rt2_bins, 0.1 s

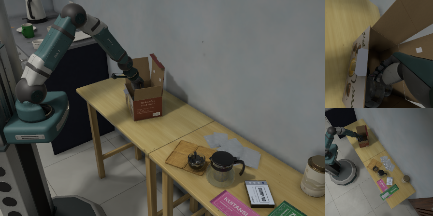R 466 360 99, 14 -28 -95, 40 89 -20, 0, tips 15 42 124, 23 52 124, 5 54 125. Base. Camera 550 -1075 923, 2 85 -53, 100 -3 -1

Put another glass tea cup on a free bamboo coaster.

0 129 129 147 130 125 128 253 128 128 128 128 128 128 128 128 128 128 128 128
